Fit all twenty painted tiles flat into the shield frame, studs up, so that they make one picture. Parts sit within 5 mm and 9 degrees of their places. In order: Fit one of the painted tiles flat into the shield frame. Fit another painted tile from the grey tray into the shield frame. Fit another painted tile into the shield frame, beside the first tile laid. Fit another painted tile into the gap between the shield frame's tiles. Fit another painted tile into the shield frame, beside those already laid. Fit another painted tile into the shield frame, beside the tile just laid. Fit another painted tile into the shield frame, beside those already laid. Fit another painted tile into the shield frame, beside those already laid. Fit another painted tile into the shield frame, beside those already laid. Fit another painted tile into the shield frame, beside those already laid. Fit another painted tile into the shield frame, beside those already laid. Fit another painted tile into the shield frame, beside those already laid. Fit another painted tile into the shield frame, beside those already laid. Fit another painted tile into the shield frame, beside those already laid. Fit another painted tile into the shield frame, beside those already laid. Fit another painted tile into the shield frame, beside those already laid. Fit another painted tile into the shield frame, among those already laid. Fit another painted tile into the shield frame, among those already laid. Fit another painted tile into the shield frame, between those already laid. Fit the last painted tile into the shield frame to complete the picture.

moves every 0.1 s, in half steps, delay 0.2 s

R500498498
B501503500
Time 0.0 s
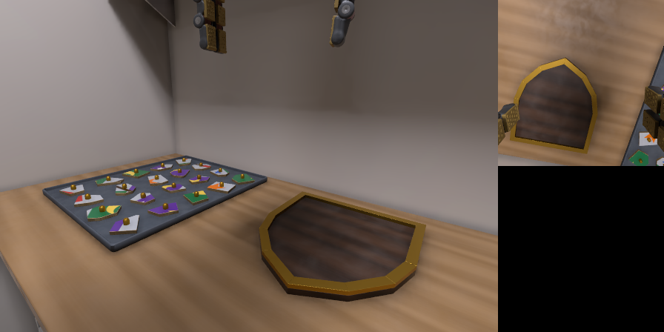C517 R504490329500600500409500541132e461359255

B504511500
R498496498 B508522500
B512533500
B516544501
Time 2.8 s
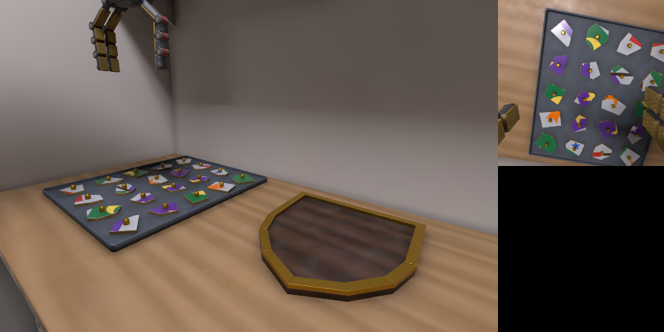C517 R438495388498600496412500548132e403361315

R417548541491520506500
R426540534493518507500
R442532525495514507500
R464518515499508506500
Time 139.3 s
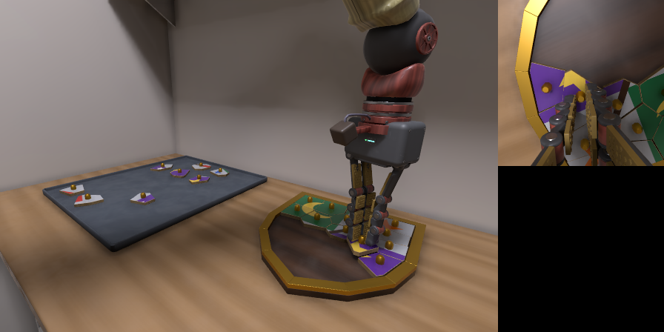C517 R547554342500600500452500588011e473416310

hold
hold
R498498500500502500500
R498500500
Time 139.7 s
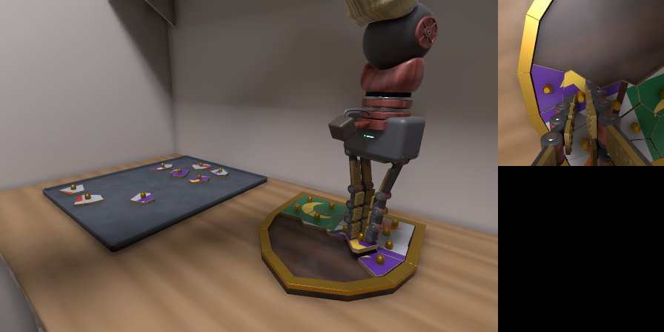C517 R547554342500600500452500588011e473415310

R496504499
R496508499
R496508499
R498508500
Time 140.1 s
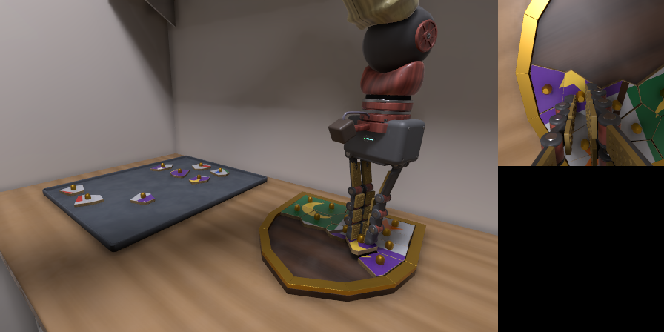C517 R546555342500600500452500588011e473416310

hold
R500506500
R500508500
hold
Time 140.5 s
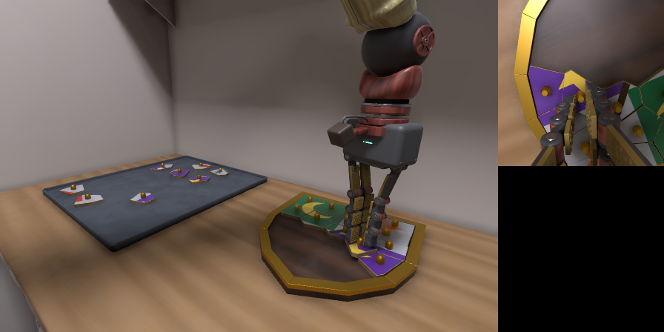C517 R547556342500600500453500588011e473417311

R498508500
hold
R498506500
hold
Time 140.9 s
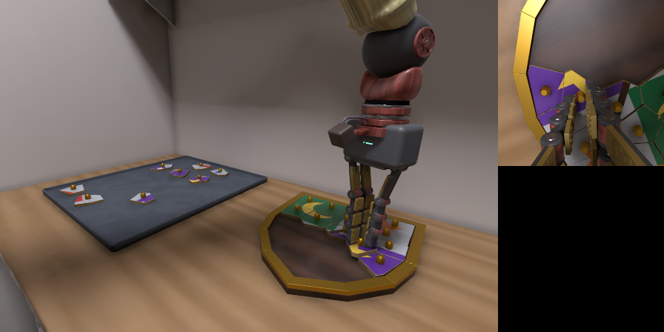C517 R547556342500600500453500588011e474418311

hold
R496496499
R494490499
R487488495
R479488494
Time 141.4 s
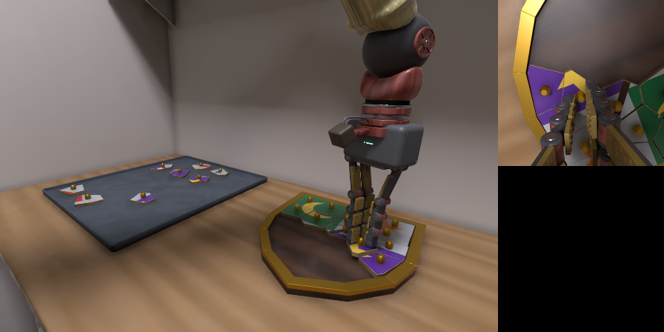C517 R547556342500600500452500588011e473417311

R475492493
R480496496
R486504497
R496506499
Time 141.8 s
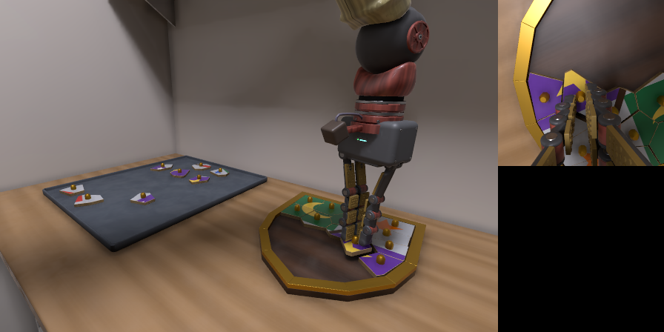C517 R543555341500600500452500588010e471414310

R498506500
R498504500
hold
hold
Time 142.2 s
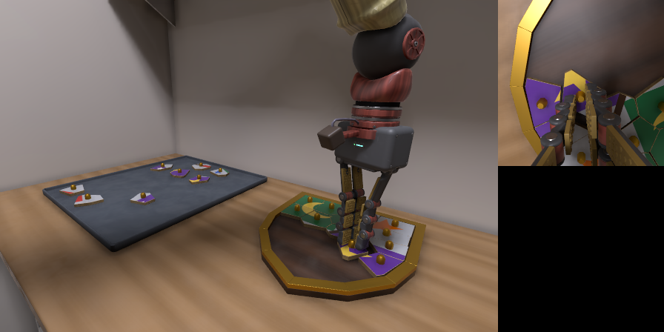C517 R543557342500600500452500588010e472415310

hold
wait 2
R494498497
hold
hold
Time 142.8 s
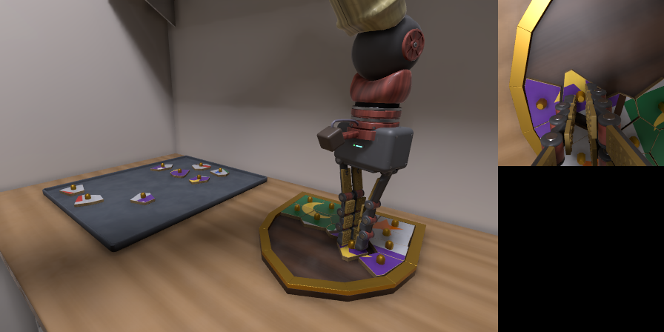C517 R543557342500600500452500588010e472415310

hold
R504498501498498500500
R510496502
R516496503500498500500
R514496503
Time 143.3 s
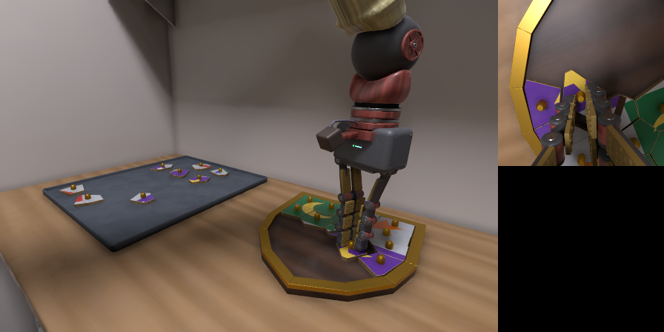C517 R543557342500600500452500588010e472416311

R512496502
R506496501
R502498500
hold
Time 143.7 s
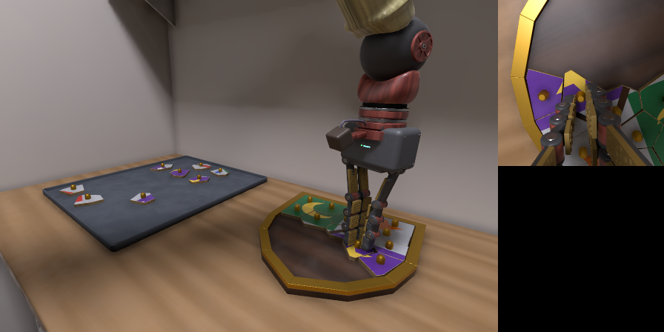C517 R546557342499600500451500587011e473418311

R500498500
hold
hold
R500498498
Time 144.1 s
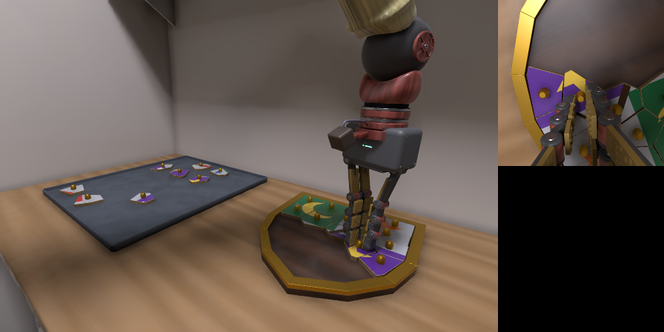C517 R546557342499600500451500587011e474418311

R502496498
hold
hold
hold
R496498499500500498513
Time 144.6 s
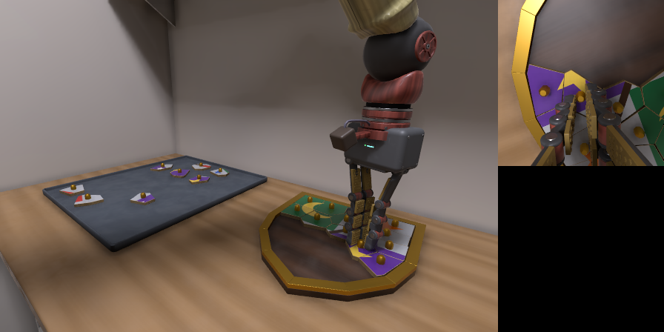C517 R547557342499600500451500587011e474418311

hold
hold
hold
hold
hold
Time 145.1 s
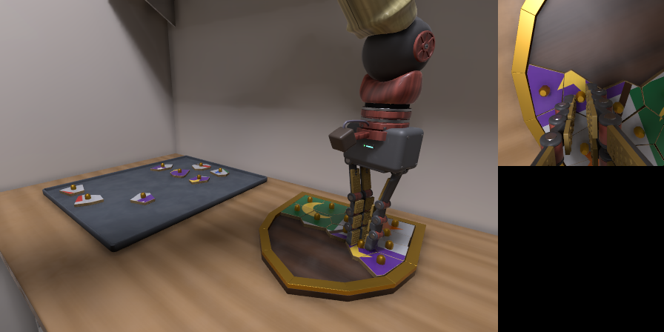C517 R547557342500600500451500587016e474418311

hold
R498490498
R496480501
R489460512500498500500
R476446530500496500500
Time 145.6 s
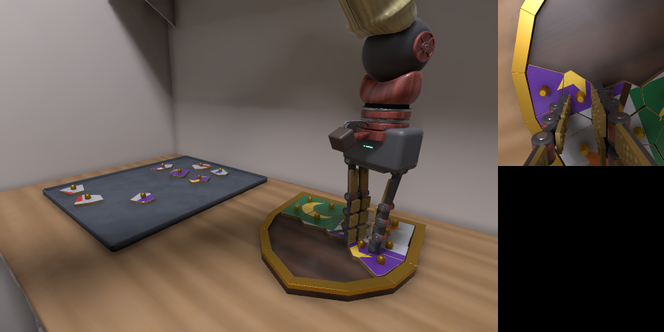C517 R547557342500600500451500587024e473417311

R456448559500494500500
R436464585500492500500
R425482604500492500500
R423490611500490500500
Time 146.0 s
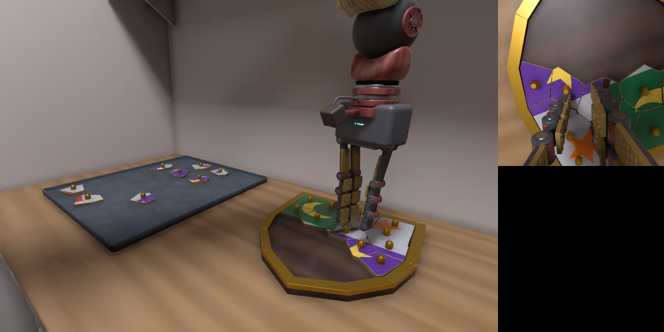C517 R541548351500600500449500586024e467410316

R421496611500490502500
R419498611500490502500
R419496611502490500500
R419494611502490500500
